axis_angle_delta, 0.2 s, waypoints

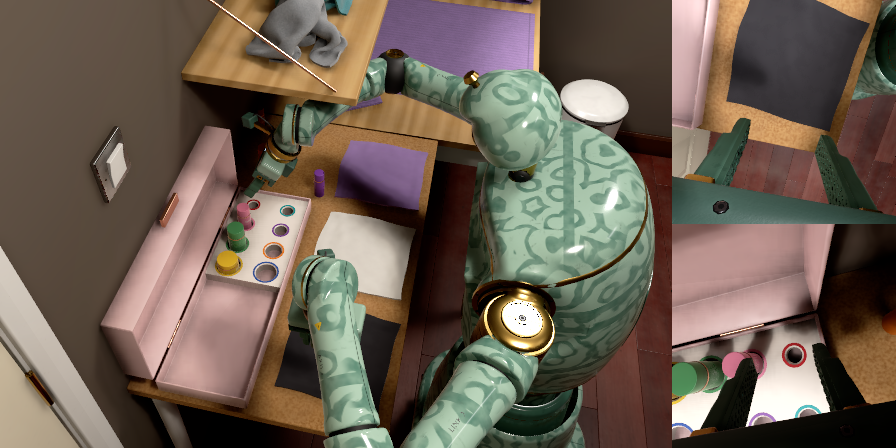R 642 -132 110, 50 1 -87, -1 -100 -1, 51. L 390 251 182, 1 -16 -99, -100 -1 -1, 60. Base. Camera 275 775 1113, 13 -63 -76, -98 -22 2

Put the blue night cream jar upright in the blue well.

right position: 0.1 -4.4 0.0; rotation: -0.02 0.05 -1.00 1.8; gripper: 5.2
left position: 0.0 0.0 0.0; rotation: 0.08 0.12 0.99 0.6
base: 0.0 0.0 0.0
